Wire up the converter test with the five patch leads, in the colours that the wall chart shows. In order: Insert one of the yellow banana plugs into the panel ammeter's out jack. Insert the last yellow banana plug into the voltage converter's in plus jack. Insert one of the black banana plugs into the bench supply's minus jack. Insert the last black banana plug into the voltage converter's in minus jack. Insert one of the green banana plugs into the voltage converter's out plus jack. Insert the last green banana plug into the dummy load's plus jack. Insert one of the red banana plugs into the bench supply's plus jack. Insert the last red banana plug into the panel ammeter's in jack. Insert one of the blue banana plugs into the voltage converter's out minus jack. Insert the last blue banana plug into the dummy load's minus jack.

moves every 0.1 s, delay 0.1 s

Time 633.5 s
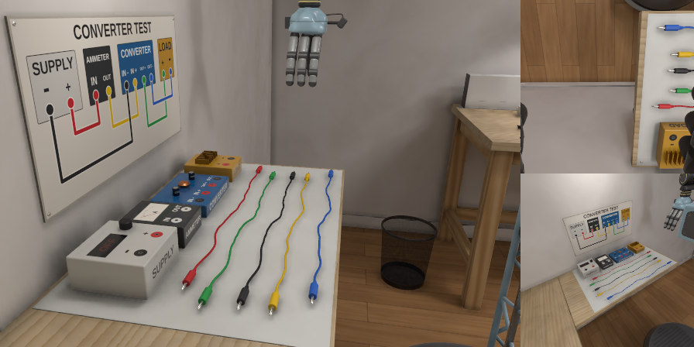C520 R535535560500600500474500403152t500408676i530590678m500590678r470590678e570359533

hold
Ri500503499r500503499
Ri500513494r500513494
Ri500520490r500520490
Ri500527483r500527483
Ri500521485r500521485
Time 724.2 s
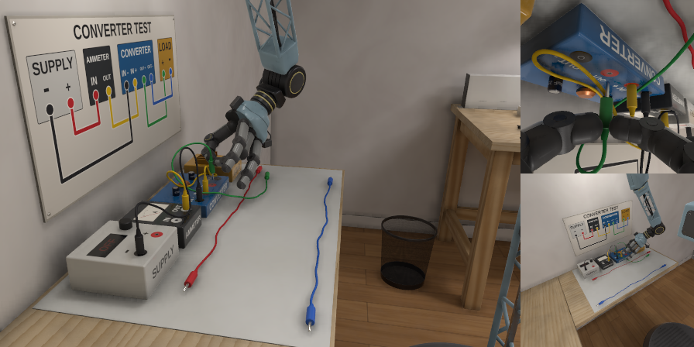C520 R475576486439562450563499422005t500484659i530593677m500512661r470593677e504432466

R501503498501500502500
R501506498501500503500
R501506497500500503500
R500505499i500501500r500501500
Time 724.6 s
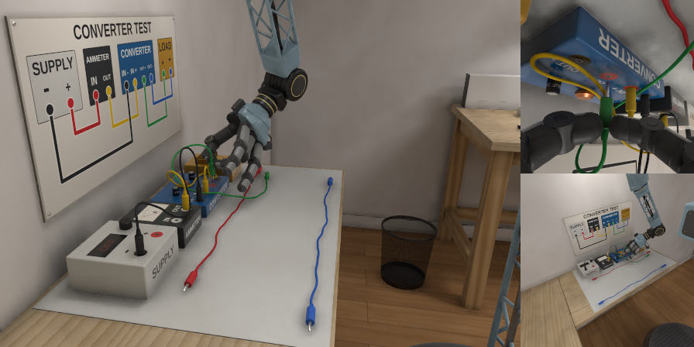C520 R476578485438561451563502422005t500484659i530594676m500512661r470593677e504433466

R500504500
R500504500
R500504500
R500503500
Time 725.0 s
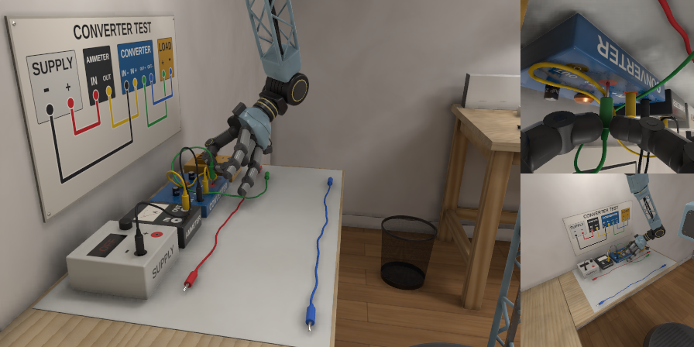C520 R475579485437560451563502422005t500484659i530595676m500512661r470594677e504435467

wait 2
R500500500
R500501500t500509494m500486491r500501500
Rt500510494m500485491
R500502500
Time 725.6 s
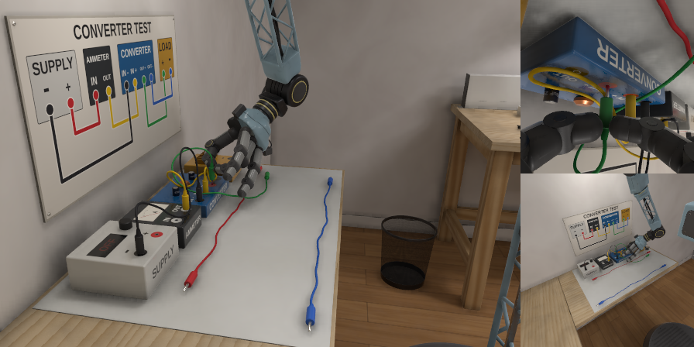C520 R475580485437560451563502422005t500484659i530595676m500512661r470595677e504436467

Rr500499500
R500502500t500511493m500483490
R500502500t500513492m500481488
R500504500t500515490m500478485
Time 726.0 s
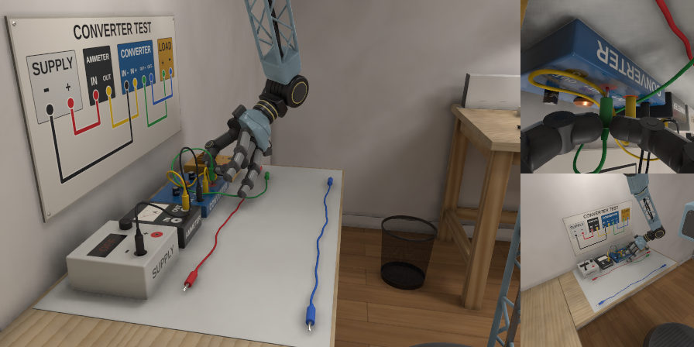C520 R475580485437560451563502422005t500484659i530595676m500512661r470594677e504437467

R500505500t500516489m500475483
R500505500t500518488m500473481
R500504500t500520486m500471478
R500505500
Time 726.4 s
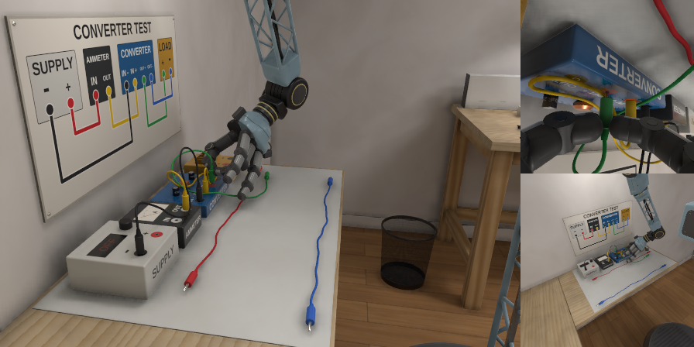C520 R475582485437560451563502422005t500484659i530595676m500512661r470594677e504438468

R500506500
R501506500
R501507500
R500508500
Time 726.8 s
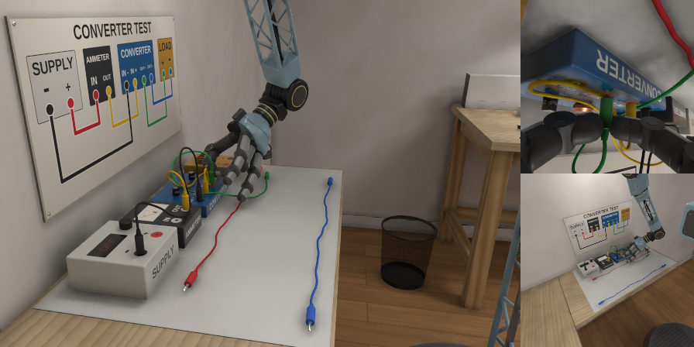C520 R475583485437560451563502422005t500484659i530595676m500512661r470594677e504439468

R500508500
hold
hold
hold
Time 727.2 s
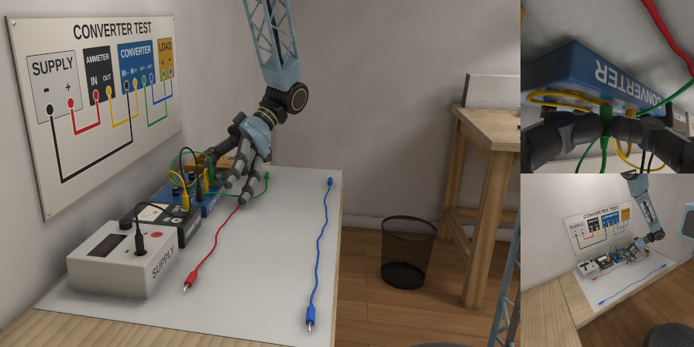C520 R476585485437560451563502422005t500484659i530595676m500512661r470594677e504441468

R500500500t500510494m500484491
Rt500499500m500499500
Rm500501500
R500499500t500499500
R498498499t500499500m500502500
R496497497t500498500m500502500
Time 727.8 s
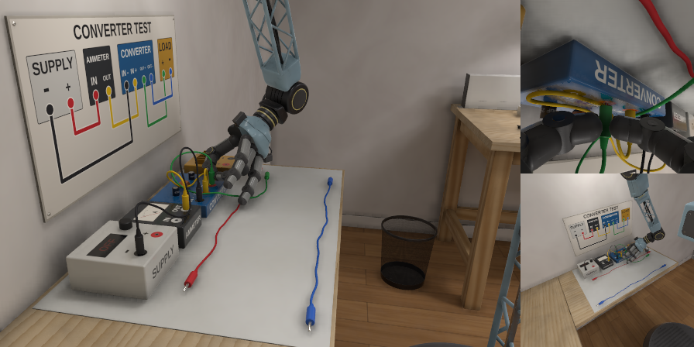C520 R476585485437560451563502422006t500483659i530595676m500512661r470594677e504440468

R494498495t500495500i500502499m500505500r500502499
R494498495t500495499i500515492m500505499r500515492
R496499496i500517491m500504499r500520489
Rt500499499i500516490r500520488
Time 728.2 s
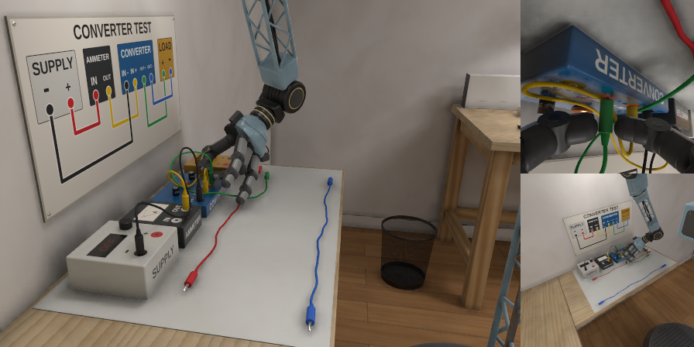C520 R474584483437560451563502422014t500479659i530599674m500516661r470598674e504439467

Rt500502500i500515489m500501500r500515489
Rt500504500i500514489m500498500r500511491
Rt500506500m500495500
R500500500t500502500
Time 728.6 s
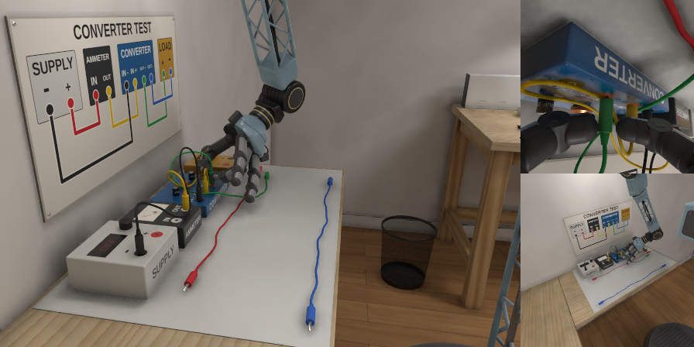C520 R473584483437560451563502422014t500480658i530622659m500517660r470622659e504439467

Rt500499500m500495500
Rt500503498i500500501m500495497
Rt500510494i500495505m500485491r500495504
Rt500517490i500493506m500477484r500493506
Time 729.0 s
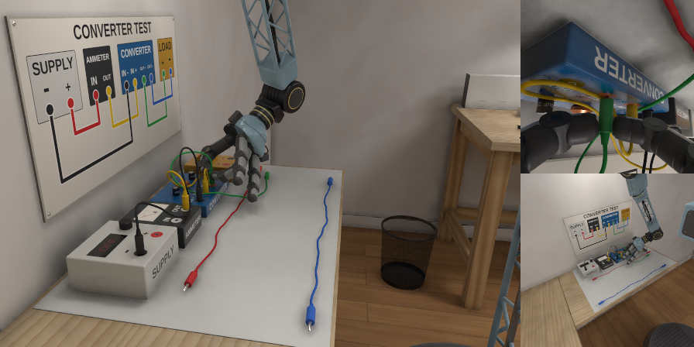C520 R473584483437560451563502422009t500481658i530625657m500513660r470624658e504439467

Rt500518489i500491508m500475482r500492506
Rt500518490i500492506m500474483r500492506
Ri500492506r500492506
Ri500492506r500492505
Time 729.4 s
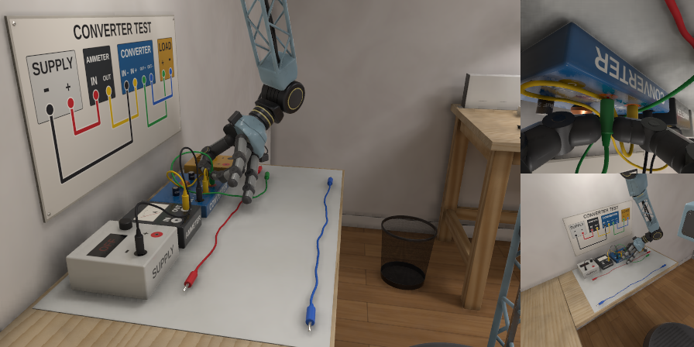C520 R473584483437560451563502422006t500484657i530614666m500513659r470614665e504439467

R500500500i500492505r500492505
R500501500i500495503r500492505
R501503500m500473482r500492505
R501504500i500496502r500492504
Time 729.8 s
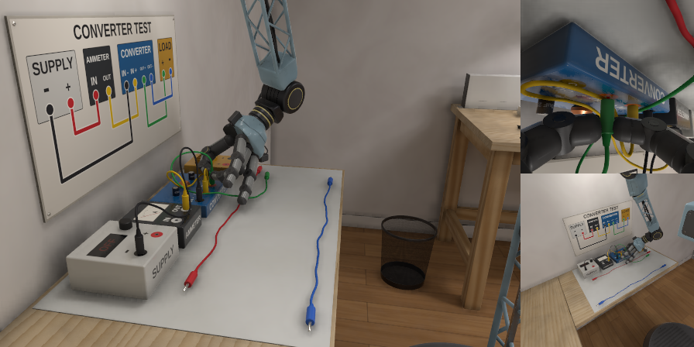C520 R473584483437560451563502422006t500484657i530606671m500513659r470604672e504439467

R501505500
R501507500i500495502r500496502
R501508500i500496502r500496501
R501509500i500495502r500497501
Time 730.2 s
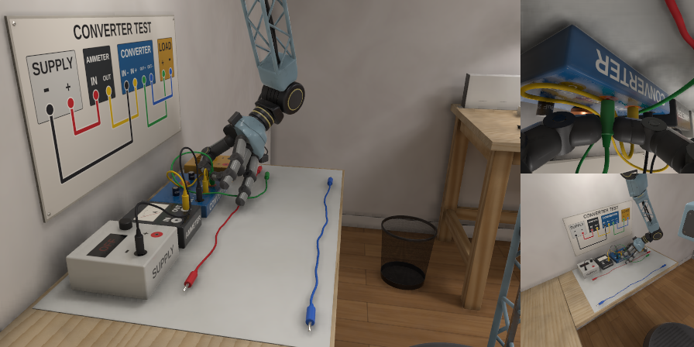C520 R473585483437560451563502422006t500484657i530601674m500513659r470597675e504440467

R501508500i500495502
R501506500
hold
hold
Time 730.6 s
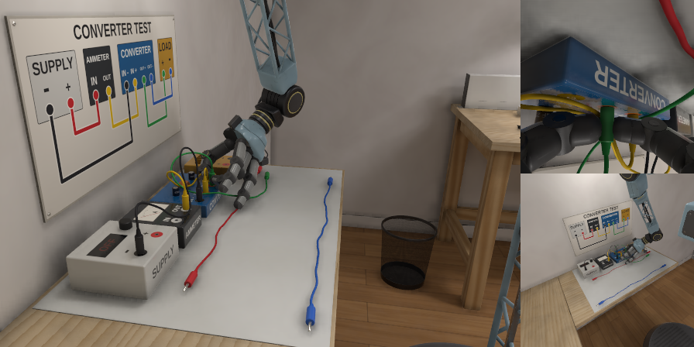C520 R473586483437560451563502422006t500484657i530596675m500513659r470595676e504441467

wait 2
R501502500
R501501500
R501500500t500512493i500506497m500481489r500508496
Rt500502498i500519489m500495497r500520489
Rt500494501i500521487m500506501r500523486
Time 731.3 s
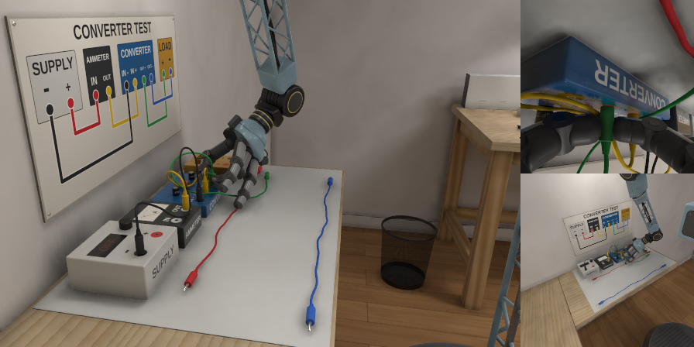C520 R473586483437560451563502422006t500484657i530597675m500513659r470596675e504441467

Rt500494501i500516489m500508501r500519487
Rt500494501i500512491m500508502r500512491
Ri500508494m500504501r500507494
Rt500499500i500505496m500501500
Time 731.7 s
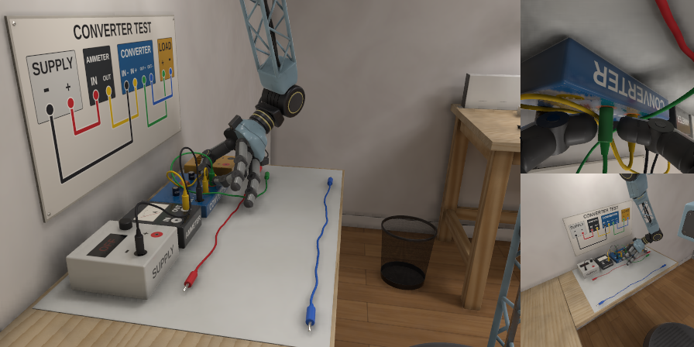C520 R473586483437560451563502422019t500478658i530619661m500520660r470621660e504441467

R501499501i500502498
R505495505
R511490509502500500500
R517483513506498501500
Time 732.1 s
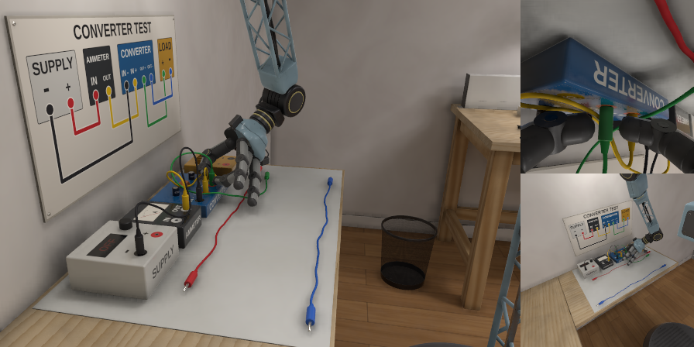C520 R474586483437560451563502422021t500477658i530624657m500521660r470624657e504441468

R522480515512495502500
R524480514519493502500
R523483511524491503500e499484457
R523485508527491503500
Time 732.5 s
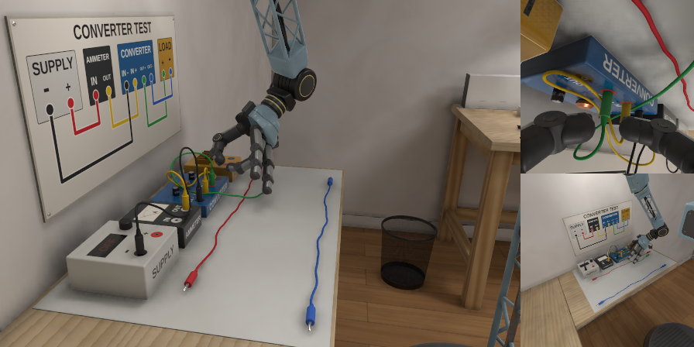C520 R482579490438566457567515427021t500477658i530624657m500521660r470624657e503434463

R523487507528492503500
R524489506529494503500
R525490506529495502500
R525491504529498500500
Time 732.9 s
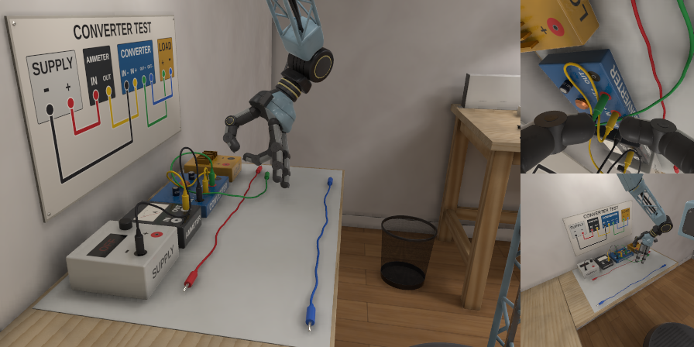C520 R491573493439576477573542446021t500477658i530624657m500521660r470624657e504431442

R525491505530500497500
R525492505529502493500
R525493507527503489500
R522495511524503484500
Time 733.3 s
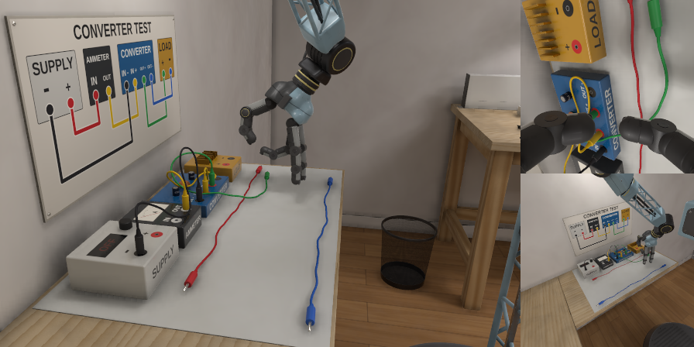C520 R501570496442581507576557467021t500477658i530624657m500521660r470624657e510432415

R519497515521501479500
R512502519518497477500
R505508521517494476500
R500515520517491476500
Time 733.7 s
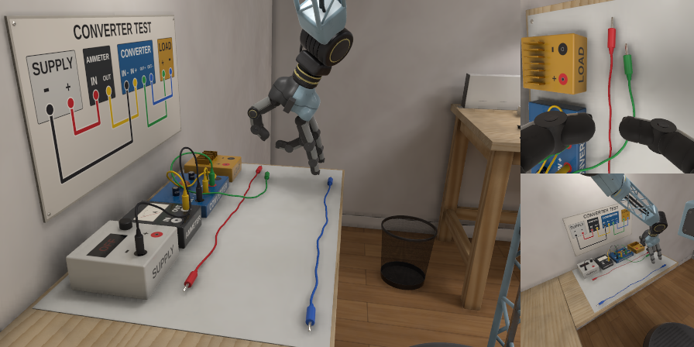C520 R509569501463588531588543483021t500477658i530624657m500521660r470624657e518429397

R495519517517490477500
R494524512517488478500
R494526509516487479500
R496524506515487482500
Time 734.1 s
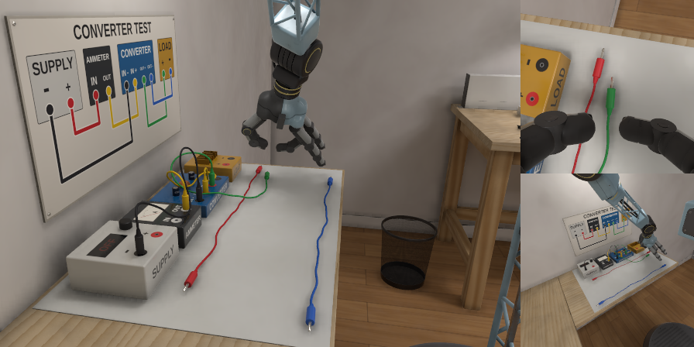C520 R509576509485587547599515503021t500477658i530624657m500521660r470624657e520434395

R496521503513489485500
R498521501510492489500
R498520501507494493500
R500517501503497496500
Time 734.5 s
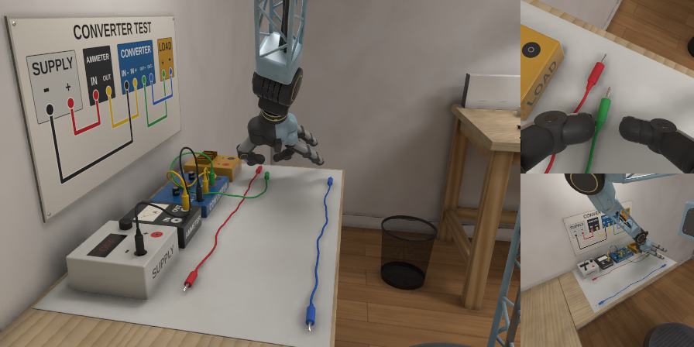C520 R508585511495580560598492519021t500477658i530624657m500521660r470624657e520443393

R500512500
R500506500500500500500
hold
R500500500
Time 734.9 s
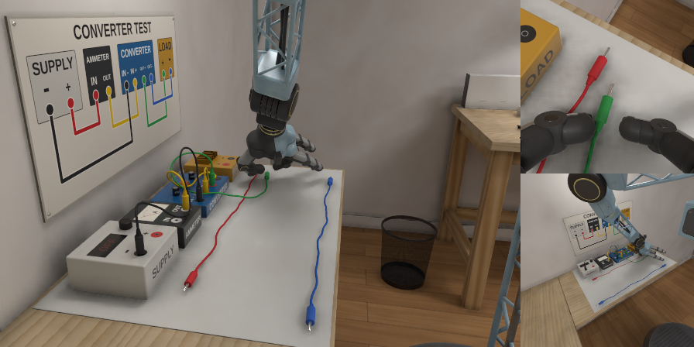C520 R508590511497578562597487521021t500477658i530624657m500521660r470624657e521448393

hold
hold
hold
hold
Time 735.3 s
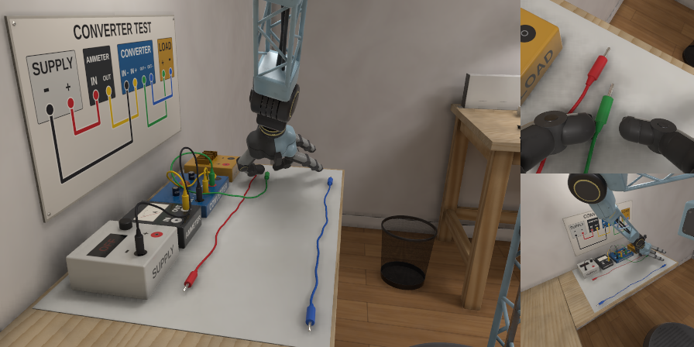C520 R508590511496578562597488521021t500477658i530624657m500521660r470624657e521448393

R499502501
R498504503
R498505504500501500500
R498504504
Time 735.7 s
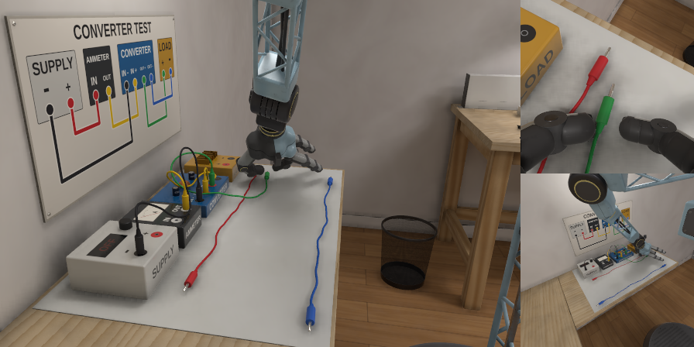C520 R507591511496578562597488521021t500477658i530624657m500521660r470624657e520449394

R498504504500501500500
R499505503500501500500
R500506502
R500506501
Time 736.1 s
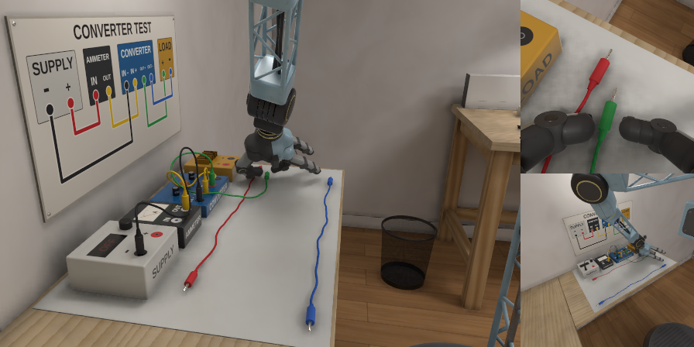C520 R506593513497578562597487520021t500477658i530624657m500521660r470624657e519449397

R500506500
R499505500
R500504500
R500504500
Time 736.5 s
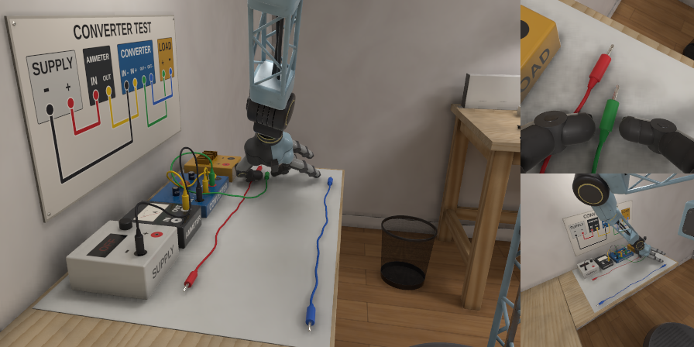C520 R506595513497578562597488520021t500477658i530624657m500521660r470624657e519452397

R500500500
hold
hold
hold
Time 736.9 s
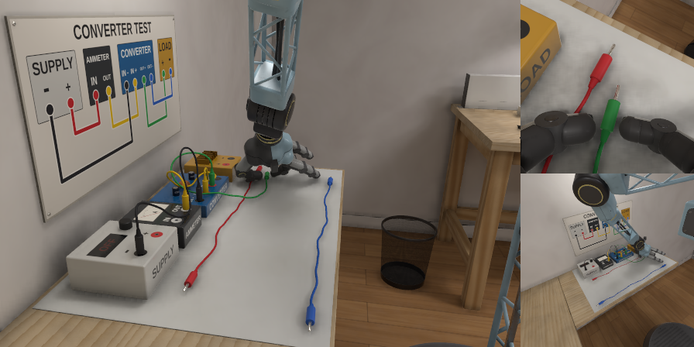C520 R506595513497578562597488520020t500477657i530624657m500521660r470624657e519452397

hold
hold
Rt500502500m500498500
Rt500504500m500495500
Rt500505500
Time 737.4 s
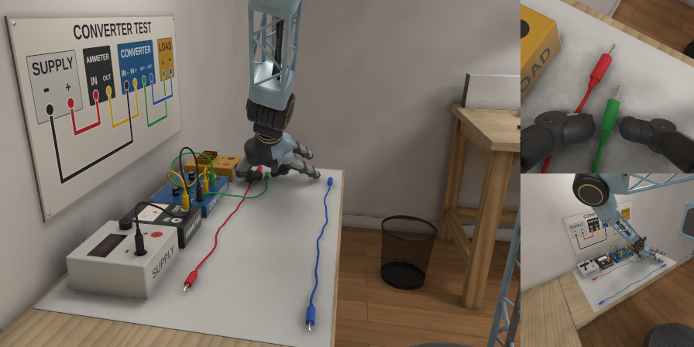C520 R506595513497578562597488520020t500478658i530624657m500521660r470624657e519452397

Rm500495500
Rt500504500m500495500
Rm500495500
Rt500504500m500495500
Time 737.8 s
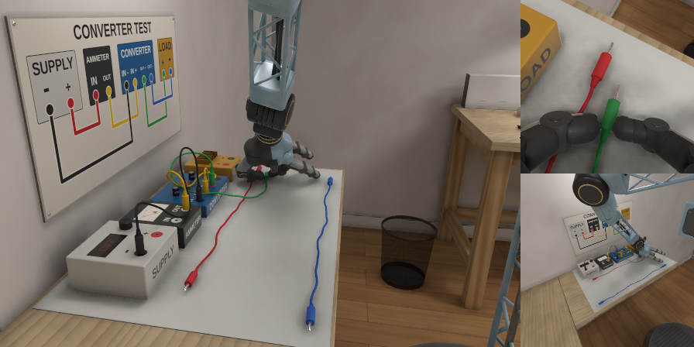C520 R506595513497578562597488520009t500482658i530624657m500514660r470624657e519452397

Rt500500499m500499500
Rt500504497i500497503m500492496r500497503
Rt500507496i500494505m500488493r500494505
Rt500506497i500493506m500490494r500493506
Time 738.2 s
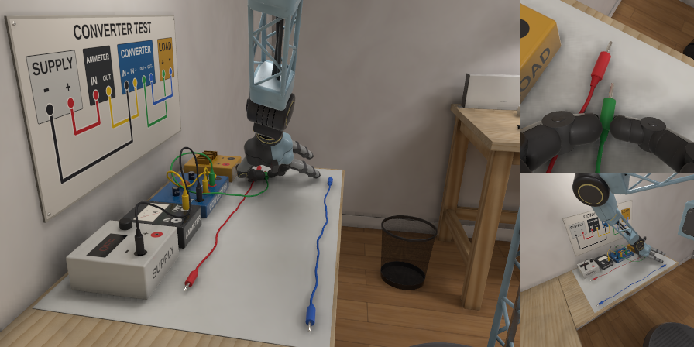C520 R506595513497578562597488520006t500483658i530624657m500512661r470624657e519452397

Ri500492506m500489494r500492506
Rt500507497i500492506m500488494r500492506
Rt500507496i500492506m500488493r500492506
R500500500t500508496i500492505m500487493r500492505
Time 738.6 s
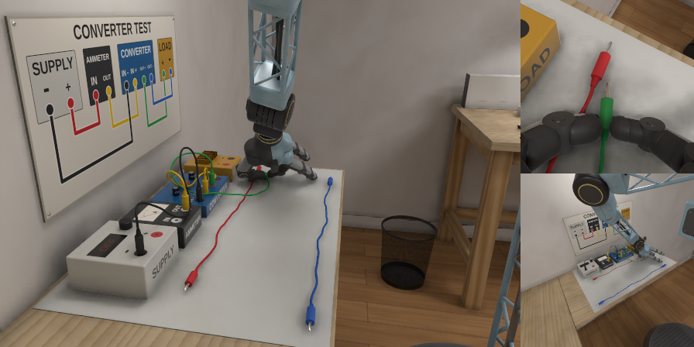C520 R506595513497578562597487520005t500483658i530615665m500512660r470616663e519451397

Rt500509496i500492505m500486492r500492505
Rt500509495i500493504m500485491r500492505
R499500501t500510495i500493504m500484491r500492505
hold
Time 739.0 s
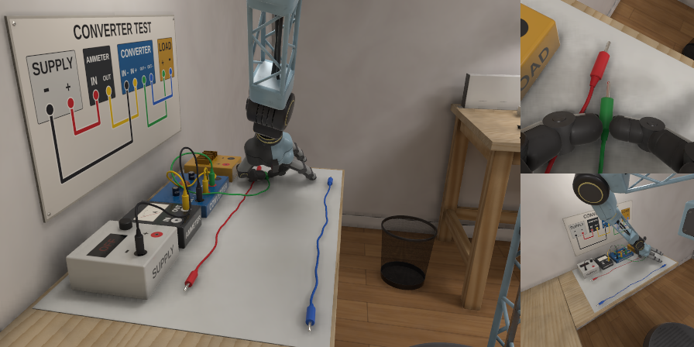C520 R507595513498578562597487520005t500484658i530605671m500512661r470614665e518451398

Rt500511494i500495502m500482489r500492505
R500498500t500512493r500492505
R500493500500500502500i500499501m500481488
R500487501499502504500m500480487r500492505
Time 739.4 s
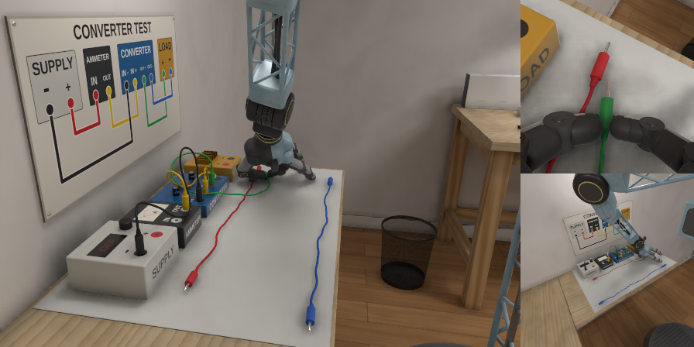C520 R507595513498578562597487520005t500484658i530598674m500512661r470611667e518450398

R500482501497505505500t500513492m500479487r500493504
R501478501494509508500i500499500m500479486r500494504
R501475501491512512500t500514492i500498501m500478486r500494504
R503473501489514516500t500514491i500498501m500477485r500494503
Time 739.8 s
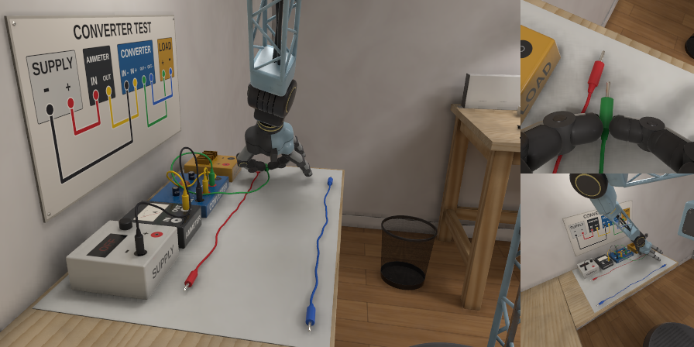C520 R506588513496580559599494514005t500484658i530599675m500512661r470602672e518444398

R504470500488515519500
R505470500488514521500i500497501r500497501e500479501
R506469500489512523500
R506470500488509524500
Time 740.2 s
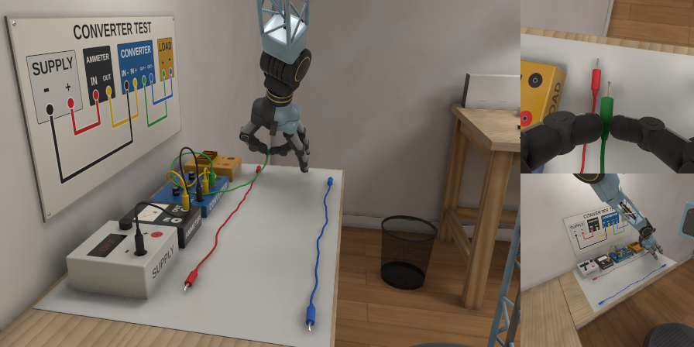C520 R508577513486587548598520493005t500484659i530596676m500512661r470596676e517434399

R507470499488507525500
R505470500487504525500
R504470500485501525500
R497473501482499523500
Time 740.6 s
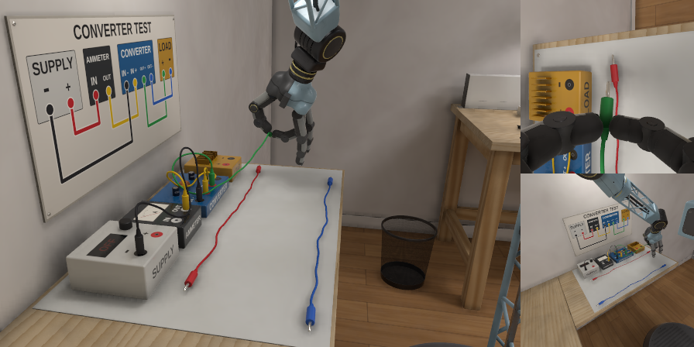C520 R509564512461585536584548477005t500484659i530595676m500512661r470596676e517432400

R489477503479498520500
R480484505476498516500e477491571
R474490507473499512500e481492573
R471498507472500508500e485489575
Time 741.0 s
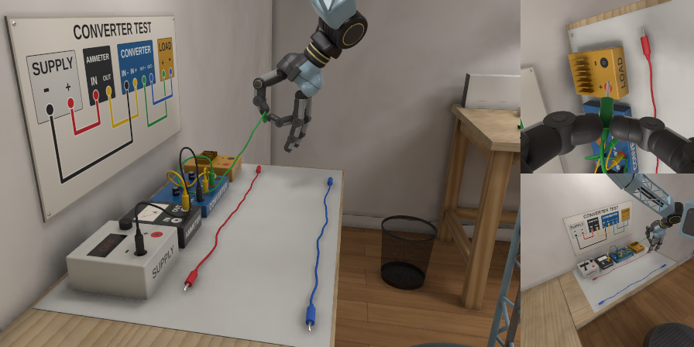C520 R505554512438577515569562462005t500484659i530595676m500512661r470596676e509428421

R469503508471501505500e489489575
R470509507470502503500
R473515506470503500500
R476520504471505497500
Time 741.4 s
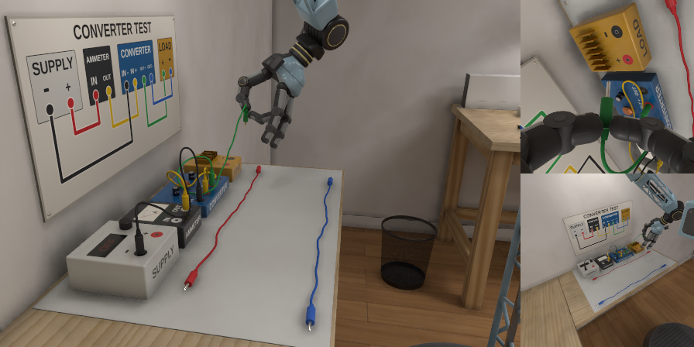C520 R493554515432572487562549439005t500484659i530595676m500512661r470596676e504424449

R480524504472505496500
R485526503474505495500
R489525502478505495500
R492522500483504496500
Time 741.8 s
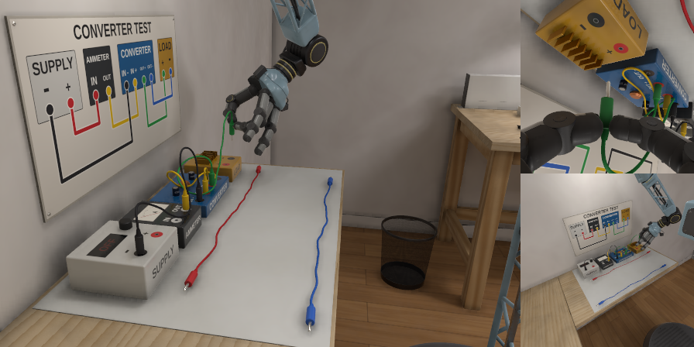C520 R485563516432565466558519421005t500484659i530595676m500512661r470596676e504428471

R495521499488503497500
R497518499493502498500
R498514500
R499507499
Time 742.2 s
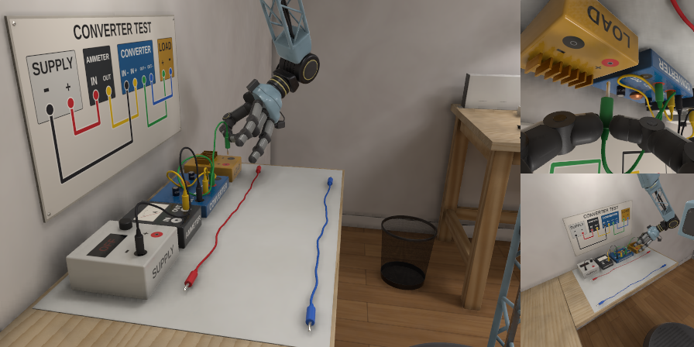C520 R482571516433561457555501416005t500484659i530595676m500512661r470596676e506435481

hold
R500500500500500500500
hold
hold
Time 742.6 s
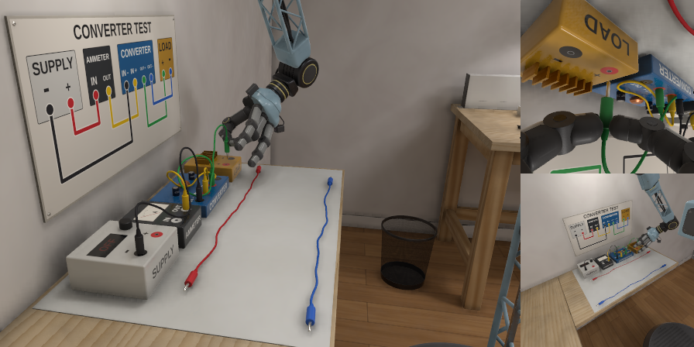C520 R482573515433561457555501416005t500484659i530595676m500512661r470596676e506436482

R500502499500500501500
R499504498500500502500
R499506498501500502500
R499505499501500502500
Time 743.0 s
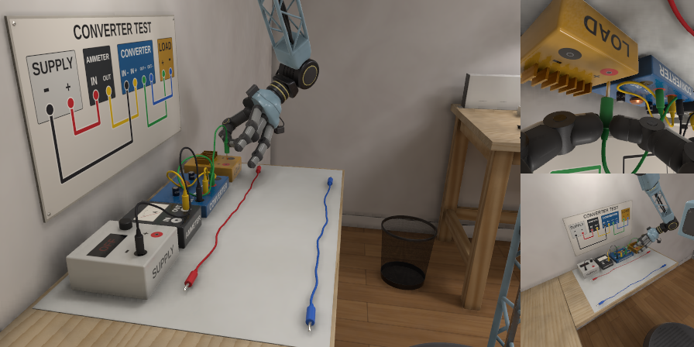C520 R482573515433560457555501416005t500484659i530595676m500512661r470596676e506437482

R500505499
R500504499500500501500
R500504499
R500504500
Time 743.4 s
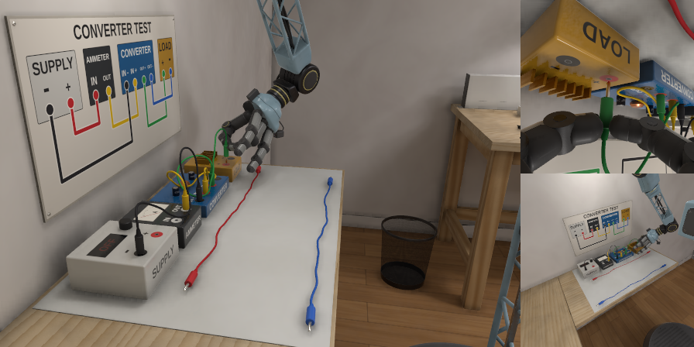C520 R482576515432559457555503416005t500484659i530595676m500512661r470596676e506440483

R500504500
R500504500
hold
hold
